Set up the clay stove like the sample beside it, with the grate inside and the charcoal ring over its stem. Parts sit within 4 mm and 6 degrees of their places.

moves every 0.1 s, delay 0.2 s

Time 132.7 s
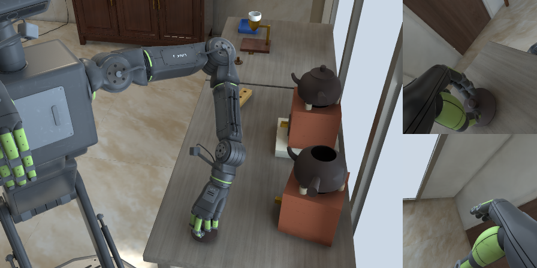C538 R423622393499600500556500417096t515488623i521606624m504606625r487607622l472604602e341590379 L501739454500600500554500584025t515473624i524434626m506432625r490460566l478461560e509653537

Lt500498500i500505500m500504500r500500501
Lt500497500i500503500m500505500
Lt500497500
Lt500497500
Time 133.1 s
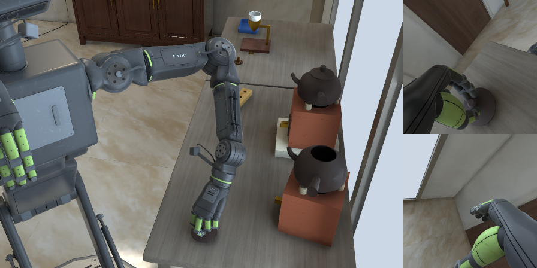C538 R423622393499600500556500417096t515488623i521606624m504606625r487607622l472604602e341590379 L502739454500600500554500584016t515469624i524440625m506438625r490460566l479461560e509653537

Lt500497499i500503499m500501499r500500499
Lt501491497i499506498m500504498r500500497l500500498
Lt501485495i498508497m500507497l500500497
Lm500507497r500500497
Lt500491498i499504499m500504498r500500497l501500497
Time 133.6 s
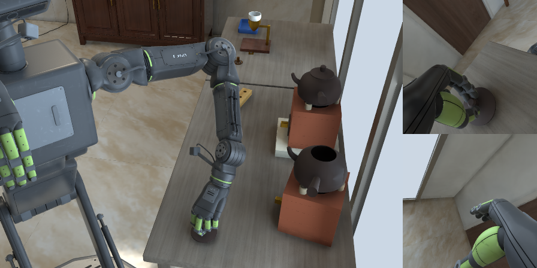C538 R423622393499600500556500417096t515488623i521606624m504606625r487607622l472604602e341590379 L502739454500600500554500584011t516467624i524442625m506440625r490460565l479461559e509653537

L499497501r500500497
L499487501t501491497r500500497l501499498
L500476500t501492497r500500497l500500498
L507469500500498500500t501493498l500500498
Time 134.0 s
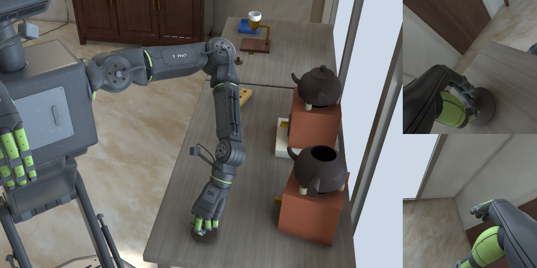C538 R423623393499600500556500417096t515488623i521606624m504606625r487607622l472604602e341590379 L502738454500600501554500584010t515466624i524442625m506440625r490460561l479460555e509652537

L515466501500495500500r500499497l500500498
L526464502500492500500t501490497i499505498m499506498l500499498
L532463503500491500500t501488496i499506497m499506497
L535462503500490500500i499506498r500499499l500499499
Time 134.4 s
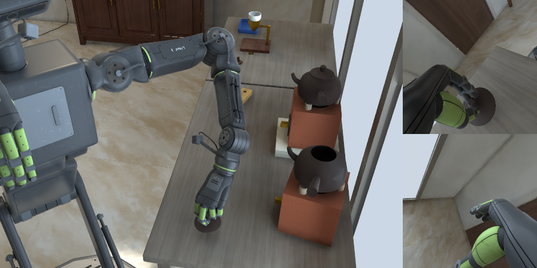C538 R423622393499600500556500417096t515488623i521606624m504606625r487607622l472604602e341590379 L506725454500600500549500587011t515467624i524442625m506440625r490460558l479460553e508643540

L535461502500490500500t501486496i499507498m500507497l500499499
L534461503500490499500t501486495r500499499
L534461503501490499500t501485495i499508497m500508497r499499499
L533460504501490500500t501486496i498507498r499498499
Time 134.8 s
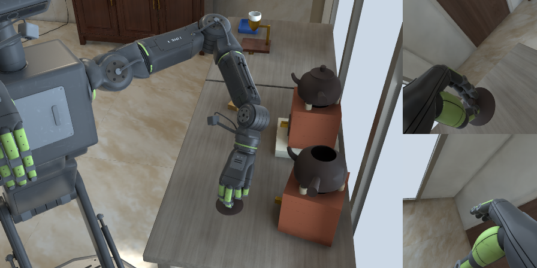C538 R423622393499600500556500417096t515488623i521606624m504606625r487607622l472604602e341590379 L522708456500600500536500593009t516466624i524443625m506441625r490459557l478459551e506636543

L532460504500490500500t501488496m500508497
L532459505500490500500i498506498m500507497
L531459505500491499500t500490497i499505498m500506498
L530459507500491499500t500491497m500505498
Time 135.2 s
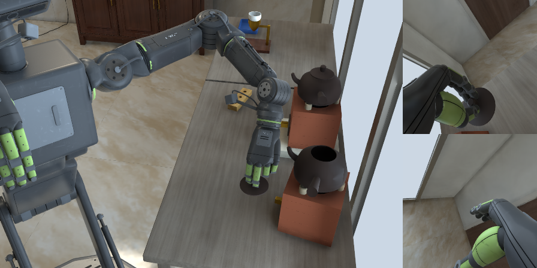C538 R423622393499600500556500417096t515488623i521606624m504606625r487607622l472604602e341591379 L537691457500600500521500598009t515466624i523443625m506441625r490457556l478458551e506635543

L531459508500490500500t500492498i499504499
L535464509501489500500
L540471510501488499500t501492498m500505498
L545480510500486499500t501493498i500503499m500504498e515526470
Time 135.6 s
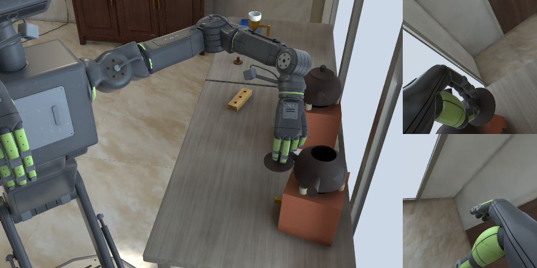C538 R423622393499600500556500417096t515488623i521606624m504606625r487607622l472604602e341591379 L551674461500600500507500600010t515467624i524443625m506441625r490457556l478458551e509642538

L546488510500486499500t501494498e513516469
L539495508501488499500i500502499m500503499r500500501
L530500506501490499500t500495499l501500501
L518507504501494499500t500493498m500504498
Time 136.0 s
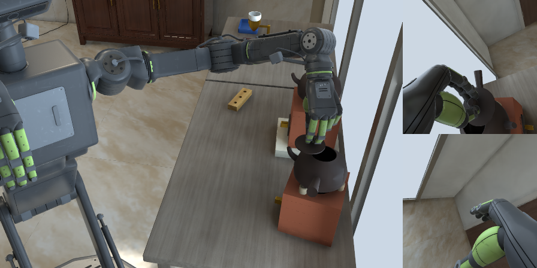C538 R423623392499600500556500417096t515488623i521606624m504606625r487607622l472604602e341591379 L571667466499600499486501599010t515467624i524443626m506441625r490457556l478458551e515650526

L508513502501497498500t500492498i499504499m500505498
L502510501r500500499l500500499
hold
Li499503499
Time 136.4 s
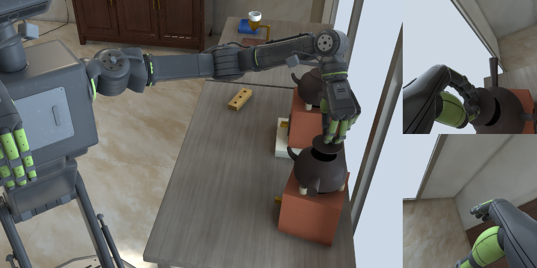C538 R423622392499600500556500417096t515488623i521606624m504606625r487607622l472604602e341591379 L578671467500600500478500598010t515467624i524443625m506441625r490457557l479458552e515652524

hold
Lt501494498i499502499m500504498
hold
Lr500500501l500500501
L497498501t501492498i499503499
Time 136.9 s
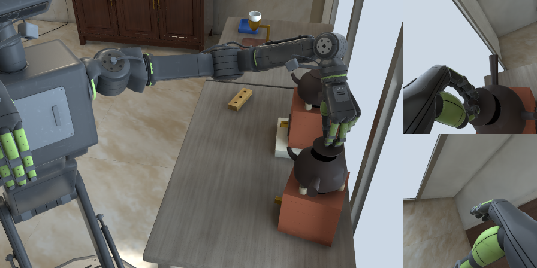C538 R423622392499600500556500417096t515488623i521606624m504606625r487607622l472604602e341591379 L578672467500600500478500598010t515467624i524443625m506441625r490457556l478458551e515652524

Lt501489497i499505498m499506497
Lr500500499l501500500
hold
Lt501489497
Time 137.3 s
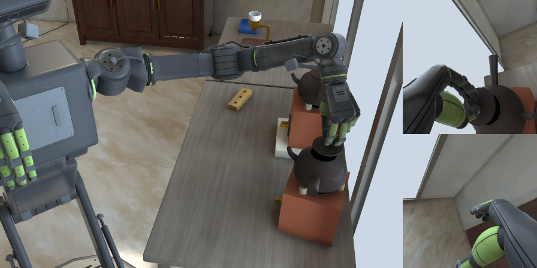C538 R423622393499600500556500417096t515488623i521606624m504606625r487607622l472604602e341591379 L578671467501600500478500598010t516466624i524443625m506441625r490457557l478458552e515651524

L497502500t501488496l500500499
L495507501i499505498
L494512502
L496513502
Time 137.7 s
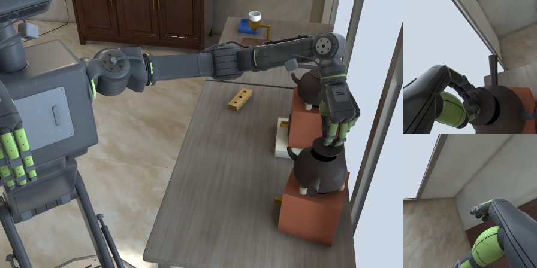C538 R423623392499600500556500417096t515488623i521606624m504606625r487607622l472604602e341591379 L577673467500600500478500598009t516466624i524443625m506441625r490457556l478458551e515652526

L498510501
Lt500488496i498506498m500507497r500499500
L498499500
hold
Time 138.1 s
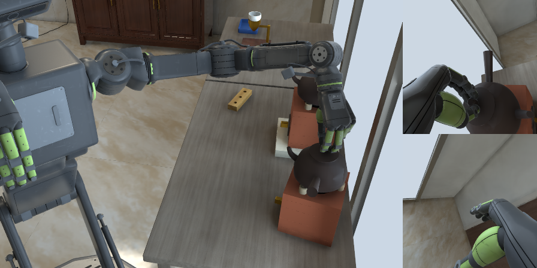C538 R423622393499600500556500417096t515488623i521606624m504606625r487607622l472604602e341591379 L577678468501600500478500598009t516466624i524443625m506441625r490457556l478458551e514652528

Li499506498
Lt500494498i500503499m500504498
Lt501500500i500501500m500501500
Lt500502500i500498500m500498500
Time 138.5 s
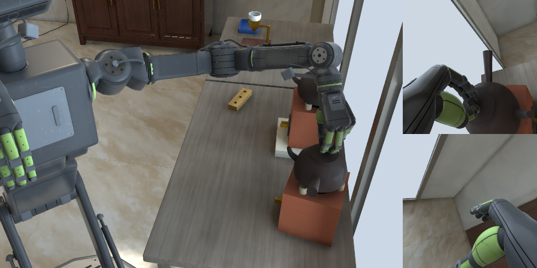C538 R423622392499600500556500417096t515488623i521606624m504606625r487607622l472604602e341591379 L577678467501600500478500598010t515466624i524443625m506441625r490457556l478458551e514652528

Lt500504500i500495500m500496500
Lt500509500i501488500m500490500r500501502l500501501
Lt500509500i500488500m500490500r500502506l501502505
Lt500506500i500493500m500494500r500501504l500501504
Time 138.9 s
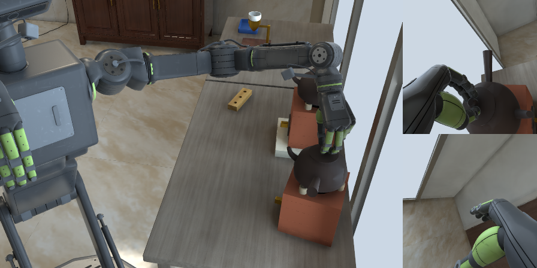C538 R423622393499600500556500417096t515488623i521606624m504606625r487607622l472604602e341591379 L577678468501600500478500598020t515471624i524437625m506436625r490457556l478459551e514652528

Li499498500r500503504l501502504
L498493500m501500500r500502504l501501504
L498481500l501501504
L496475500
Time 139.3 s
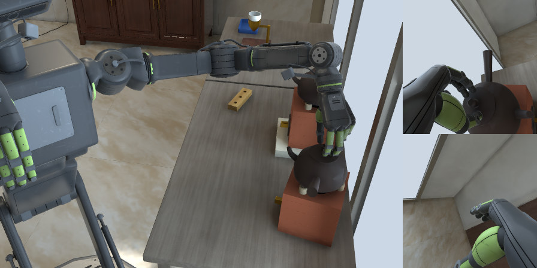C538 R423622393499600500556500417096t515488623i521606624m504606625r487607622l472604602e341591379 L577677467501600500478500598032t515477624i524430625m506430625r490460562l479461556e514652528

L491478500r500500502
L481484498
L469488497r500499501l500500501
L458493495
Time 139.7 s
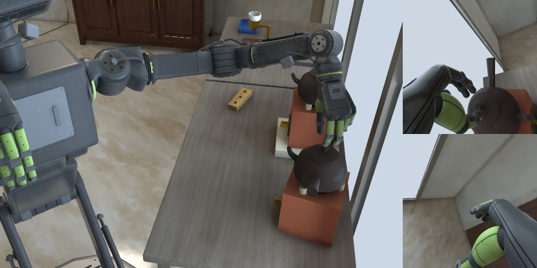C538 R423623392499600500556500417096t515488623i521606624m504606625r487607622l472604602e341591379 L573668467501600500478500598033t515477624i523430625m507430625r490460565l479461559e514650529

L451497491
L449501489499500501500e478459531
L450505491
L458506496
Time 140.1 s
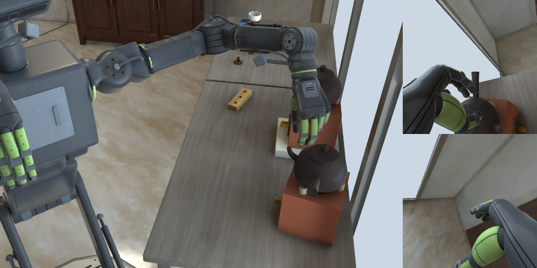C538 R423622393499600500556500417096t515488623i521606624m504606625r487607622l472604602e341591379 L554667463501600501479499598032t515477624i523430625m507430625r490460566l479461560e505635544

L468503501
L479500503
L490499502500500501500
L497499500500500501500
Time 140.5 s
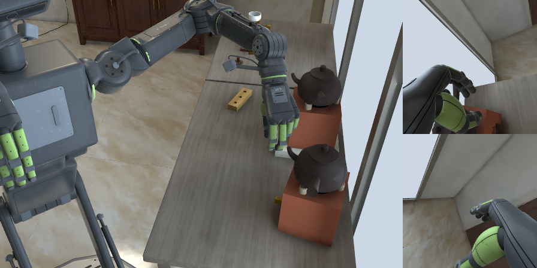C538 R423623392499600500556500417096t515488623i521606624m504606625r487607622l472604602e341591378 L540669462501600500478500598032t515477624i523430625m507430625r490460566l479461560e498626550

hold
hold
hold
hold
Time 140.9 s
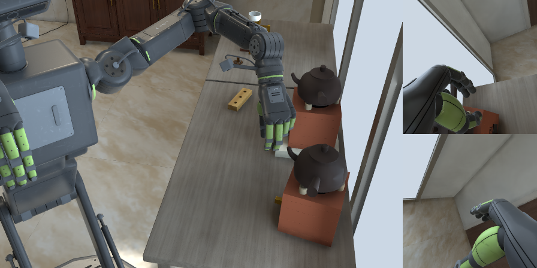C538 R423622393499600500556500417096t515488623i521606624m504606625r487607622l472604602e341591379 L539669462500600500478500598032t515477624i523430625m507430625r490460566l479461560e498626550

hold
hold
hold
hold
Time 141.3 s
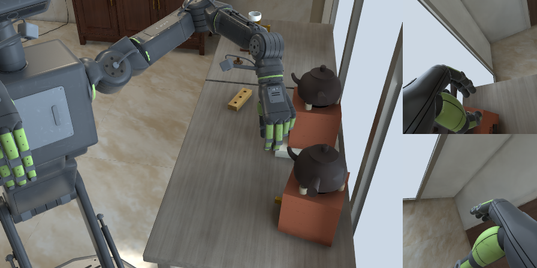C538 R423622393499600500556500417096t515488623i521606624m504606625r487607622l472604602e341591378 L539669462500600500478500598032t515477624i523430625m507430625r490460566l479461560e498626550

hold
hold
hold
hold
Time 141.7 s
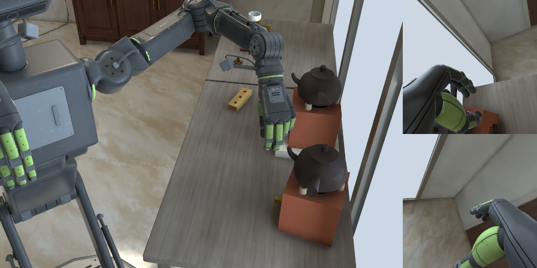C538 R423622393499600500556500417096t515488623i521606624m504606625r487607622l472604602e341591378 L539669462500600500478500598032t515477624i523430625m507430625r490460566l479461560e498626550

done
